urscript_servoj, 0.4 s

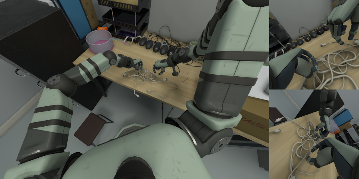R joints 146 11 -38 122 -50 -9 -62, 428 -293 808, 0 1 -100, 76 66 1, 9, tips 13 24 103, 13 54 104, 6 37 61, -8 34 55. L joints 88 -1 88 69 40 1 -56, 508 -208 784, -24 -36 -90, -73 68 -8, 0, tips 15 -39 91, 16 -49 91, 5 -38 53, -8 -36 47. Torso joints 568. Camera 116 -23 1283, 45 -16 -88, -33 -94 0
servoj([2.5449, 0.1895, -0.6606, 2.1324, -0.8735, -0.1560, -1.0817]) # right
rq_move(226) # right
set_thumb([0.013, 0.024, 0.103]) # right
set_index([0.013, 0.054, 0.104]) # right
set_middle([0.006, 0.037, 0.061]) # right
set_ring([-0.008, 0.034, 0.055]) # right
servoj([1.5383, -0.0169, 1.5419, 1.2090, 0.7001, 0.0179, -0.9793]) # left
rq_move(255) # left
set_thumb([0.015, -0.039, 0.091]) # left
set_index([0.016, -0.049, 0.091]) # left
set_middle([0.005, -0.038, 0.053]) # left
set_ring([-0.008, -0.036, 0.047]) # left
set_torso([0.568])

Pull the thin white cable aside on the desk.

servoj([2.4655, 0.1762, -0.5726, 2.0414, -0.9151, -0.2513, -1.1856]) # right
rq_move(223) # right
set_thumb([0.013, 0.025, 0.104]) # right
set_index([0.013, 0.052, 0.105]) # right
set_middle([0.005, 0.037, 0.061]) # right
servoj([1.5387, -0.0163, 1.5422, 1.2111, 0.7005, 0.0191, -0.9784]) # left
set_thumb([0.017, -0.050, 0.082]) # left
set_index([0.018, -0.037, 0.084]) # left
